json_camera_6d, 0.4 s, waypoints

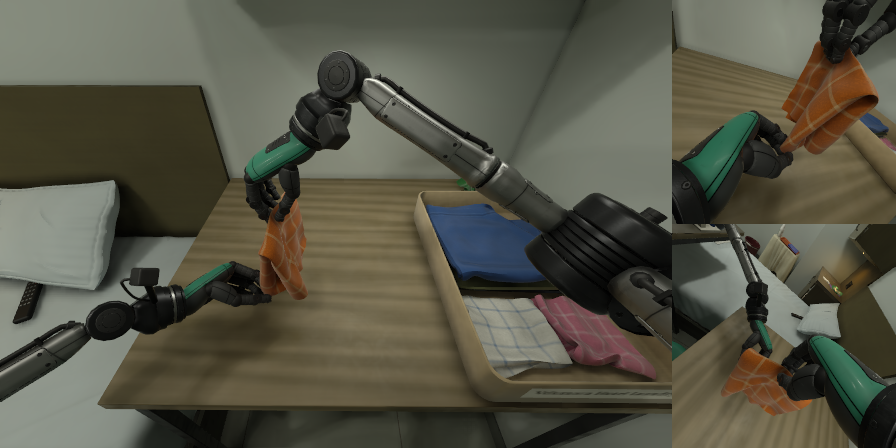R -93 -13 425, -1 77 64, -100 2 -3, 0, tips 15 47 121, 17 61 126, 4 58 125, -12 53 121, -27 55 109. L -131 133 490, 86 40 30, -4 65 -76, 1, tips 16 -41 123, 21 -56 125, 4 -58 125, -13 -54 122, -27 -56 109. Base. Head 0 32. Camera 1282, 0 -76 -65
{"right": {"position": [-0.093, -0.013, 0.425], "rotation": [0.036, 0.642, -0.765, -0.999, 0.018, -0.032], "gripper": 0.000, "thumb": [0.015, 0.047, 0.121], "index": [0.017, 0.061, 0.126], "middle": [0.004, 0.058, 0.125], "ring": [-0.012, 0.053, 0.121], "little": [-0.027, 0.055, 0.109]}, "left": {"position": [-0.131, 0.133, 0.490], "rotation": [0.501, -0.646, -0.576, -0.040, 0.647, -0.761], "gripper": 0.001, "thumb": [0.016, -0.041, 0.123], "index": [0.021, -0.056, 0.125], "middle": [0.004, -0.058, 0.125], "ring": [-0.013, -0.054, 0.122], "little": [-0.027, -0.056, 0.109]}, "base": [0.000, 0.000, 0.000], "head": [0.000, 0.559]}

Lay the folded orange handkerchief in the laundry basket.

{"right": {"position": [-0.093, -0.013, 0.425], "rotation": [0.037, 0.642, -0.766, -0.999, 0.018, -0.032], "gripper": 0.000, "thumb": [0.020, 0.073, 0.106], "index": [0.020, 0.039, 0.116], "middle": [0.005, 0.048, 0.120], "ring": [-0.012, 0.053, 0.121], "little": [-0.027, 0.055, 0.109]}, "left": {"position": [-0.149, 0.138, 0.497], "rotation": [0.537, -0.595, -0.598, -0.093, 0.662, -0.744], "gripper": 0.008, "thumb": [0.015, -0.035, 0.125], "index": [0.021, -0.059, 0.125], "middle": [0.004, -0.059, 0.125], "ring": [-0.013, -0.058, 0.122], "little": [-0.028, -0.060, 0.109]}, "base": [0.000, 0.000, 0.000], "head": [0.000, 0.560]}
